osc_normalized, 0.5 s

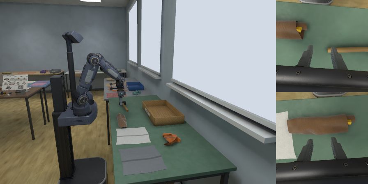R 411 -104 191, 0 0 -100, -5 100 0, 41. L 411 106 192, 0 0 -100, 0 100 0, 41. Base. Camera 312 -1622 688, 17 95 -25, 99 -17 0

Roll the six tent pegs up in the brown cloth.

[0.001, 0.005, -0.096, -0.001, 0.004, 0.552, -0.23, 0.000, 0.000, 0.000, 0.000, 0.000, 0.000, 0.25, 0.000, 0.000, 0.000]
